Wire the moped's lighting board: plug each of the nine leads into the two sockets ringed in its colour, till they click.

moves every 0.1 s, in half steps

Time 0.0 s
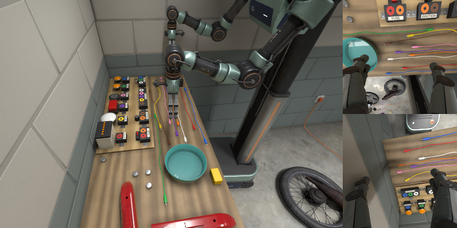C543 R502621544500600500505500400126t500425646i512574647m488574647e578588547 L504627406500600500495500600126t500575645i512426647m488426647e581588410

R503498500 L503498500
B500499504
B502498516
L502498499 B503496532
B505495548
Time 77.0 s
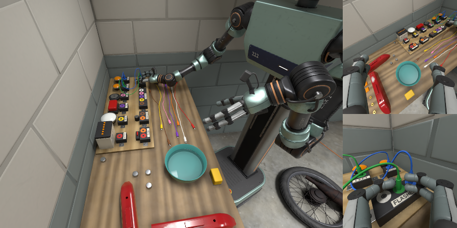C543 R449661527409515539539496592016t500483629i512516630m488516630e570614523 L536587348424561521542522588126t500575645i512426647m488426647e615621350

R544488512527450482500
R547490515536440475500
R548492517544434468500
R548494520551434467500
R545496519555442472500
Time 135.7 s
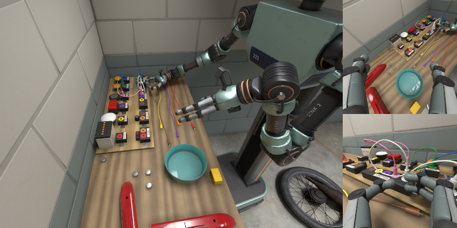C543 R466663496423513438437497578016t500483630i512516630m488516630e578611523 L520587355429561535557522579126t500575645i512426647m488426647e598621342

R607512524539464478500
R589508521562458471500
R569506520576454469500
R561506519579454470500
R553504523573454472500
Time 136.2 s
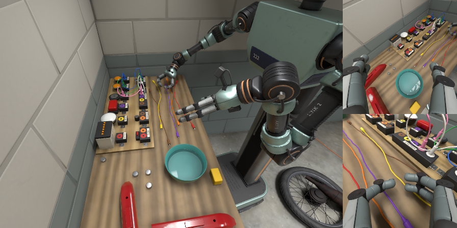C543 R489667502456563436412483545016t500483630i512516630m488516630e581585544 L520587355429561535557522579126t500575645i512426647m488426647e598621342

R550504525567456474500
R545504535566458476500
R536504543568462479500
R520498548568466481500
R500492550566472488500
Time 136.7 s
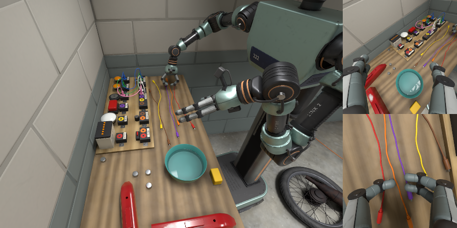C543 R500669512490597476401489501016t500483630i512516630m488516630e573575546 L520587355429561535557522579126t500575645i512426647m488426647e598621342

R481490545560480494500
R471494527544488499500
R469502510527492501500
R482512500
R493514495504498502500
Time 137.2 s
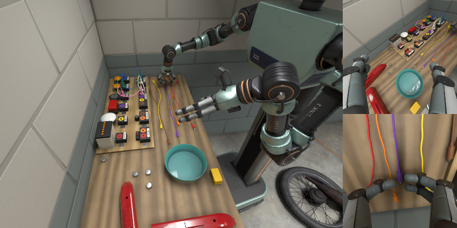C543 R493670519493599508401494487016t500483630i512516630m488516630e572594537 L520587354429561535557522579126t500575645i512426647m488426647e598621342

R502508496
hold
hold
hold
R502508499500498500500
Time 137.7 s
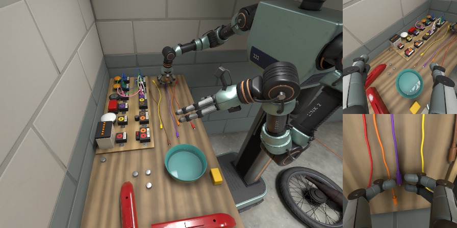C543 R493671519492599509401493487016t500483630i512516630m488516630e573595536 L520587355429561535557522579126t500575645i512426647m488426647e598621342

R503520500
R503526500
R503526500
R502522499
R502516499
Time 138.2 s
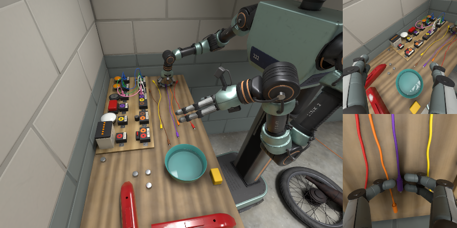C543 R493677519492599509401493486016t500483630i512516630m488516630e574601532 L520587355429561535557522579126t500575645i512426647m488426647e598621342

R502506499
hold
R503502500
Rt500504500i500496500m500496500
Ri500495500m500495500
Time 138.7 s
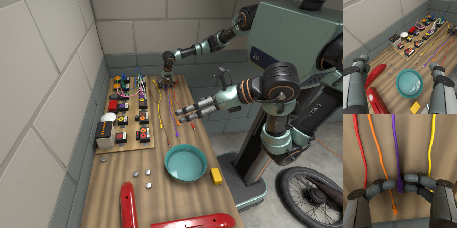C543 R493678519492599509401494486015t500483629i512516630m488516630e574601531 L520587354429561535557522579126t500575645i512426647m488426647e598621342

hold
Rt500503500i500495500m500495500
Rt500500501i500495500m500500501
Rt500498501i500495500m500501500
Rt500499500i500499500m500499499
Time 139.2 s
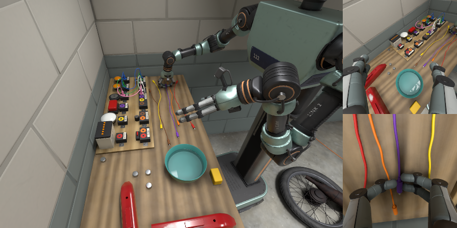C543 R493678519492599509401493486008t500486629i512509631m488512631e574601531 L520587354429561535557522579126t500575645i512426647m488426647e598621342

Rt500505497i500497497m500494497
Rt500511494i500493495m500490495
Rt500514492i500490494m500488494
hold
Rt500512493
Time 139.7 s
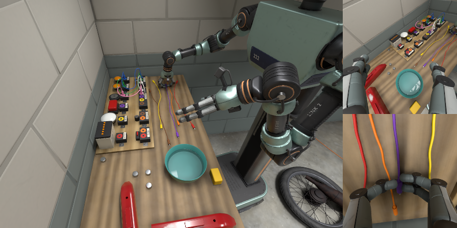C543 R493678519492599509401493486004t500487628i512508629m488510630e574601531 L520587355429561535557522579126t500575645i512426647m488426647e598621342

hold
Rt500513493m500489494
hold
R503498497
R505486493502498499500
R510472484
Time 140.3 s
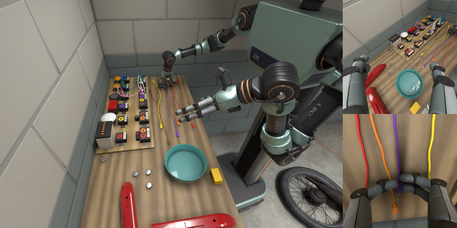C543 R494677518493599509401494485004t500488628i512508630m488510630e574601531 L520587355429561535557522579126t500575645i512426647m488426647e598621342

R523460457499498498500
R537452426493502501500
R543452393478512511500
R539456370461524522500
R517464362441532529500
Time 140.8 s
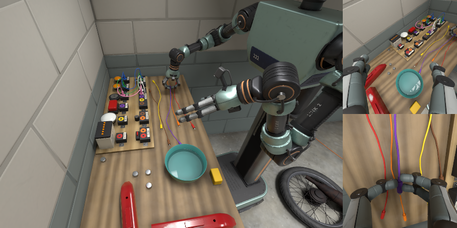C543 R502666494482598492402482498004t500488628i512508630m488510630e578594538 L520587354429561535557522579126t500575645i512426647m488426647e598621342

R493468365428534532500
R469474387423532539500
R456480411426526542500
R445484432431526548500
R435484445438532553500
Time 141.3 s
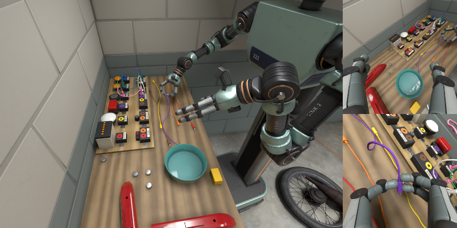C543 R491660468444564448417461540004t500488628i512508630m488510630e587596538 L520587355429561535557522579126t500575645i512426647m488426647e598621342

R427486452445544552500
R418488456445556547500
R408488457445564537500
R398490460441568526500
R390490460442566521500
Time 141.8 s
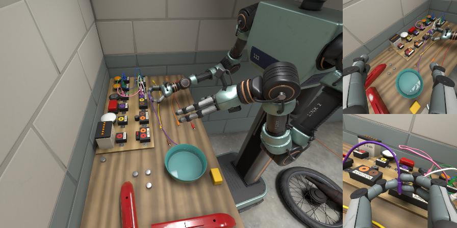C543 R467656458407516468465473590004t500488628i512508630m488510630e595624504 L520587354429561535557522579126t500575645i512426647m488426647e598621342

R385494464445562515500
R378494467454554508500
R380496473473538502500
R388498480490524498500
R409502488502512493500
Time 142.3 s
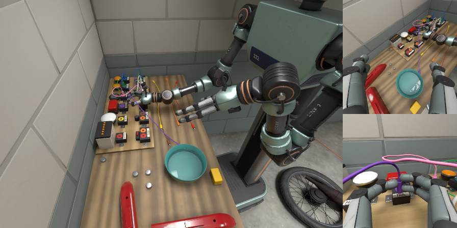C543 R436655452400506500500497600004t500488628i512508630m488510630e570627473 L520587354429561535557522579126t500575645i512426647m488426647e598621342

R434502496506506492500
R459502498505502493500
R479500500
R493500501
hold
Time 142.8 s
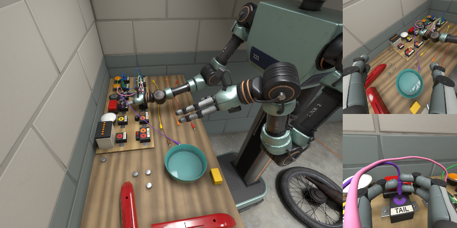C543 R428656451401510502501495600004t500488628i512508630m488510630e559623470 L520587354429561535557522579126t500575645i512426647m488426647e598621342

hold
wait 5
R501504502499500498500t500515490i500488493m500486492
R501508502496502498500t500520486i500484490m500482489
R501512502t500520485i500483489
R503514500t500520485m500481488
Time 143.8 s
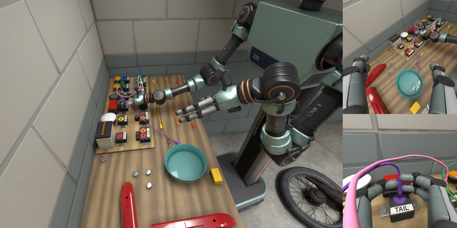C543 R428657452401511502502496600003t500489629i512508630m488510630e558622469 L520587354429561535557522579126t500575645i512426647m488426647e598621342

R503514500t500520485i500483489
R502512499
R502514499
R504518499499500498500
R507522502
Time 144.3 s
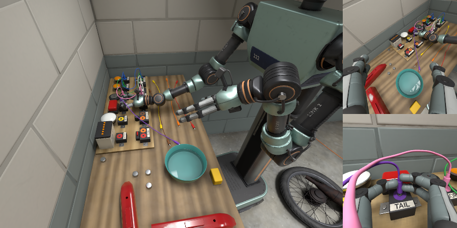C543 R427660451401510502502497600003t500489629i512507630m488510630e556621468 L520587354429561535557522579126t500575645i512426647m488426647e598621342

R510528502500498494500
R511534504
R513538502501498492500
R515544503
R515544503501500492500
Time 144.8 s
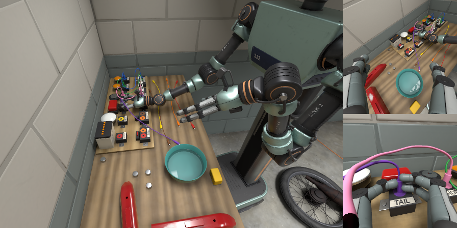C543 R428662451401512502501497600003t500488629i512507629m488510631e555620468 L521587354429561535557522579126t500575645i512426647m488426647e598621342

R515544503
R515544503
R515544503501498492500t500521484i500483489m500480487
hold
hold
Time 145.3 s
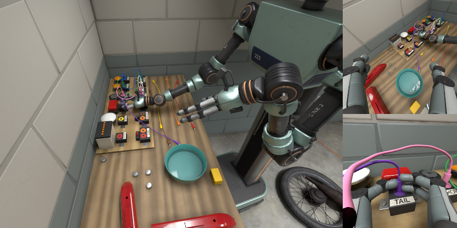C543 R428662451401512502502497600003t500488629i512507629m488510631e554620468 L521587354429561535557522579126t500575645i512426647m488426647e598621342

R513540502
R513536502
R510528502499500496500
R507518502499500498500
R501508502500500500500
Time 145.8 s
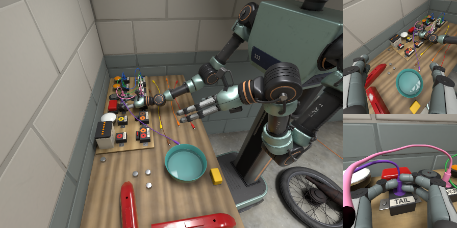C543 R428662452401512502502497600003t500488629i512507629m488510631e555621468 L521587354429561535557522579126t500575645i512426647m488426647e598621342

R498498501501500502500
R498496501
R500494500
Rt500516489i500489493m500486491
Rt500504496i500500498m500497496
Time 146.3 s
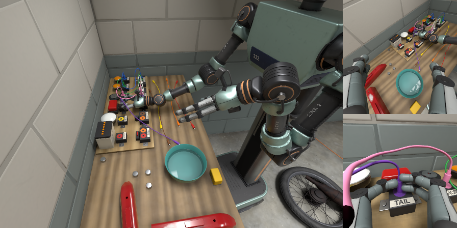C543 R428662452401511502502497600003t500488629i512507629m488510631e556621468 L520587354429561535557522579126t500575645i512426647m488426647e598621342

R501496502t500496500i500508501m500505499
Rt500494501i500509501m500507500
R501496502t500494501i500509501m500507500
Rt500495501i500505501m500504501
Rt500499500i500501500m500501500
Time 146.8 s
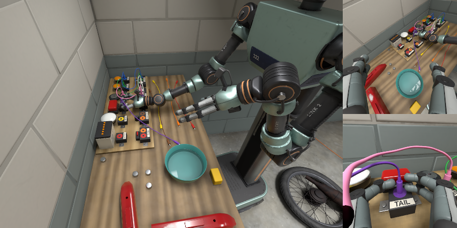C543 R428662452401511502502497600018t500482629i512517630m488517630e556621468 L520587354429561535557522579126t500575645i512426647m488426647e598621342

R506498500
R514496501i500499500m500499500
R525494502500498503500t500501500
R549488503500496506500
R576482506501496510500
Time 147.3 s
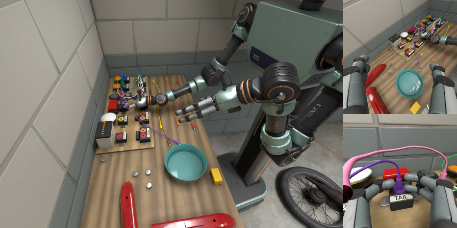C543 R432661452400510501501497600016t500483629i512516630m488516631e562624470 L520587354429561535557522579126t500575645i512426647m488426647e598621342

R607484512499496511500
R629490519498496510500
R647494525
R648494526500502500500
R641496527502504496500
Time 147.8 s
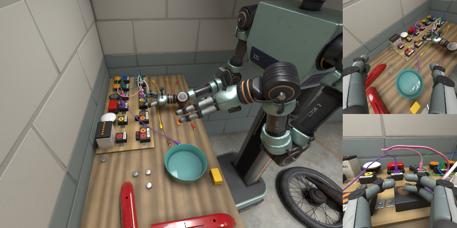C543 R465659456400505499499497600016t500483629i512516630m488516631e595630480 L520587354429561535557522579126t500575645i512426647m488426647e598621342

R626498524502504493500
R605500521502504493500
R582504517502504493500
R554506512500502494500
R533506508
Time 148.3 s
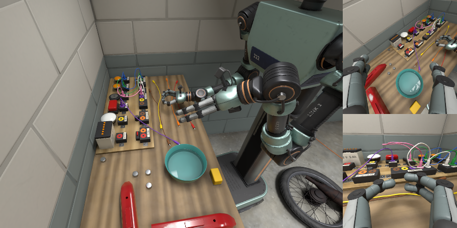C543 R490660461401512502502496600016t500483629i512516630m488516631e618625484 L520587354429561535557522579126t500575645i512426647m488426647e598621342

R517502504
R507498502500500500500
hold
hold
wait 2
R500500500
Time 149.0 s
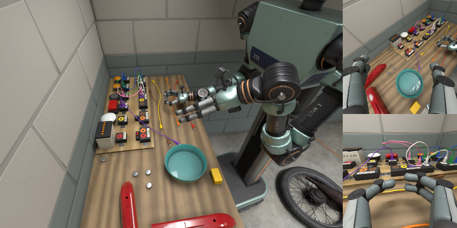C543 R492660462401512502502496600016t500483629i512516630m488516631e620625484 L520587354429561535557522579126t500575645i512426647m488426647e598621342

R500502500
hold
hold
hold
B500504505
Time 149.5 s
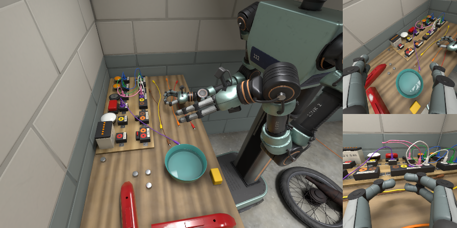C543 R491661461401512502502496600016t500483629i512516630m488516631e620625484 L520587354429561535557522579126t500575645i512426647m488426647e598621342

B501517519
B502533537
B503546551
B503547552
B502542546
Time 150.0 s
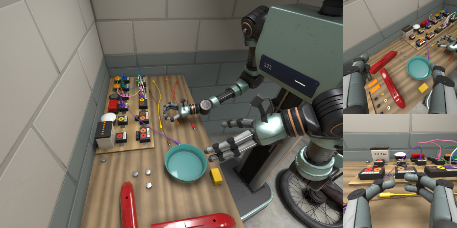C543 R493660422402512488487496599016t500483629i512516630m488516631e617625467 L537587320425561524545521587126t500575645i512426647m488426647e614621322

B501526530
hold
hold
hold
hold
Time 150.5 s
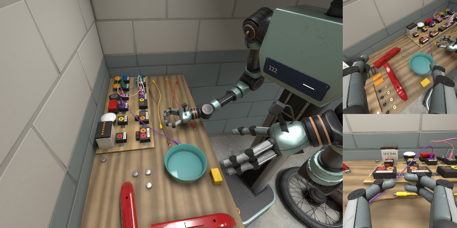C543 R493661417402513484484497599016t500483629i512516630m488516631e616625461 L540586317424561521542522588126t500575645i512426647m488426647e619621318

hold
hold
hold
hold
hold
